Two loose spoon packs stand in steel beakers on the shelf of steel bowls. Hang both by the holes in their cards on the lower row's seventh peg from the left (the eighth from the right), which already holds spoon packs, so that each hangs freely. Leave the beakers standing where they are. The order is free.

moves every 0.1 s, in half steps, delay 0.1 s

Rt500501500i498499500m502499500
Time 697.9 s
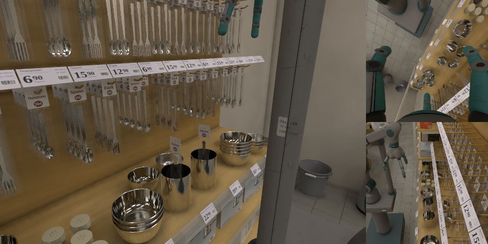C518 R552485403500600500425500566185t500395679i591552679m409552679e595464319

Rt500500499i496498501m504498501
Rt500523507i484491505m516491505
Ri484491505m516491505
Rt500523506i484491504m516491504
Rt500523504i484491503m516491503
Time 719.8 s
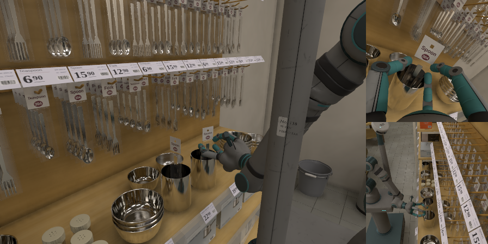C518 R531587452454504589589500546041t500448681i514513680m485513680e580492339

Rt500519496i501489499m503487498
Ri499488497m504486496
Ri497487496m505485494
hold
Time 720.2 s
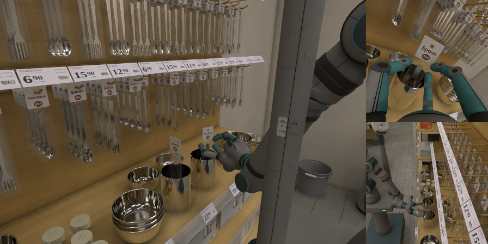C518 R531587452454504589589500546040t500448682i515512680m486512681e580492339

R500496500
R500480500
R500460500
R500436500
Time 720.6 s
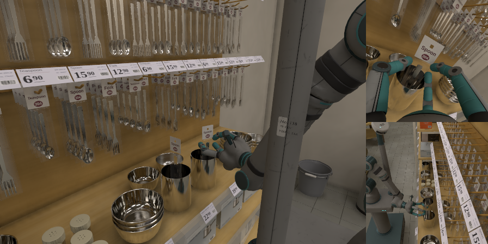C518 R531583452454504589589500546039t500447682i515511680m488511679e582490336

R499418501
R493400507500498500500
R487390512499496499500
R471392524496490498500
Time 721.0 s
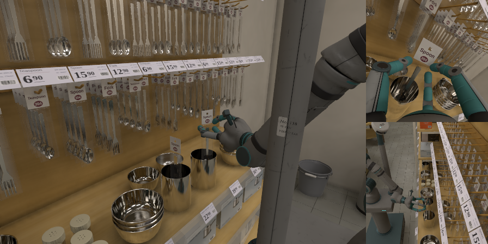C518 R530566453453504588588500547039t500447682i515511680m488511679e589484327

R454406535496484498500
R436424537494480497500
R423444529493478496500
R418462511492476497500
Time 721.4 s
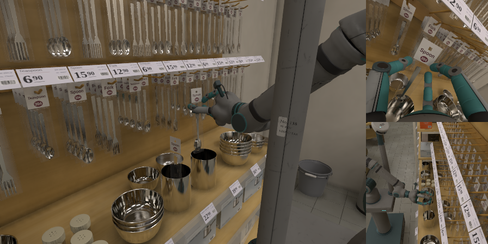C518 R516546461441509580581500559039t500447682i515511680m488511679e592479322

R418478494492476497500
R430488486494478497500
R442494485494482497500
R459494489496488498500
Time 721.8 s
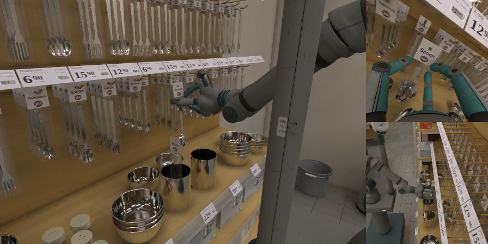C518 R502543459431514571572501570039t500447682i515511680m488511679e591478325

R473496495499492499500
R487500498
R496500498
hold
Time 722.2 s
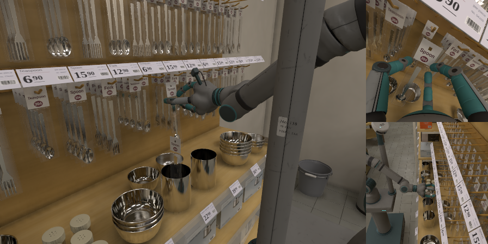C518 R497542458428516567568501573039t500447682i515511680m488511679e589478326

hold
R499494499
R496488498501498501500
R493480501503498503500
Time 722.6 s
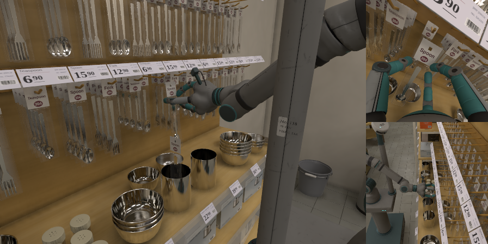C518 R496541458427515567568501573039t500447682i515511680m488511679e590478326

R493476501503498503500
R489472500504498504500
R487472501504498504500
R487476504505496506500
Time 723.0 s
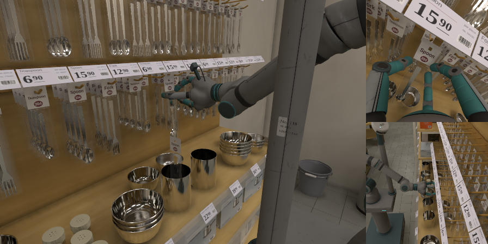C518 R495536458426512566567501574039t500447682i515511680m488511679e590478326

R489482505505496506500
R491492505503498503500
R494494505
R497496503503500500500
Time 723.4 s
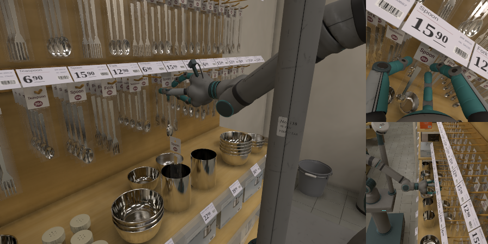C518 R492533459424508565565501576039t500447682i515511680m488511679e589478327

hold
hold
hold
R497500503
R496500504
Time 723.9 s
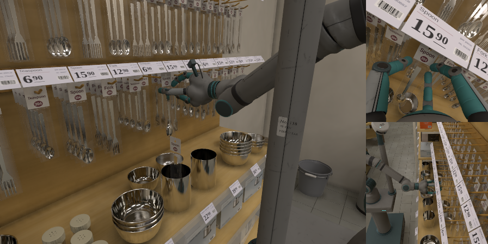C518 R492532459425507565565500576039t500447682i515511680m488511679e588478328

R496500504
R496500504
R496500504
R496500504
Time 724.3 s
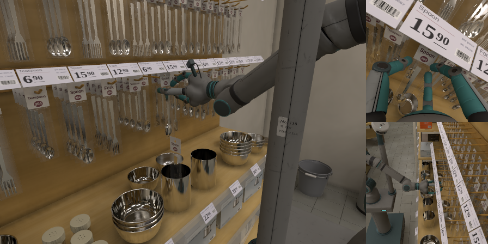C518 R491533460425507565565500576039t500447682i515511680m488511679e587478329

R496502504
R496502504
R497502503
hold
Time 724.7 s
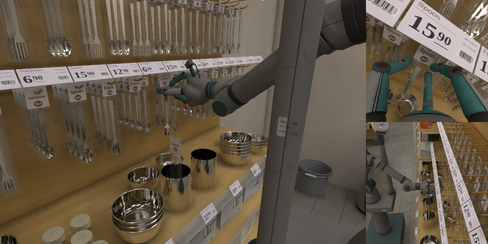C518 R490533461425507565565500576039t500447682i515511680m488511679e587478330

hold
R499502501497500497500
R497504503496500496500
R497504503495500494500
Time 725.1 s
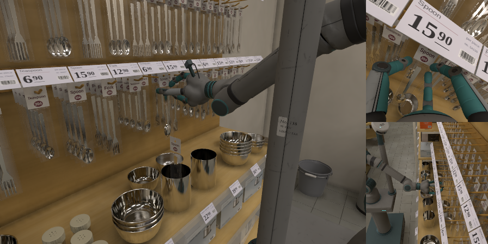C518 R490533461425509565565500576039t500447682i515511680m488511679e587478330

R496504504493500493500
R496504504493500493500
R494504505495500494500
R493506507
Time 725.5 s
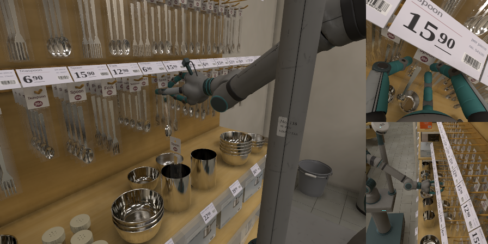C518 R489534462425515565565501576039t500447682i515511680m488511679e586477330

R493506507
R490504507
R490504507503500503500
R490502510505500506500
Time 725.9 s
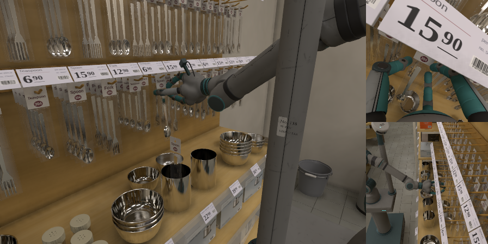C518 R486535464425516564565501576039t500447682i515511680m488511679e585478332

R488500511507500507500
R487500512507500507500
R485500511507500507500
R485502511507500507500e485518516
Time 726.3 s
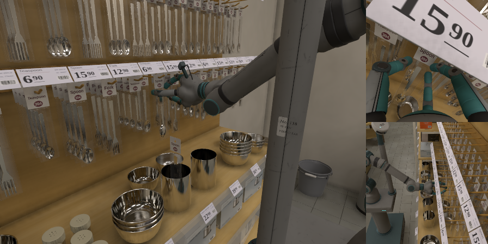C518 R483535467424508565565501576039t500447682i515511680m488511679e581480336

R487502512507500507500
R487500512507500507500
R485500511
R488500508503500503500
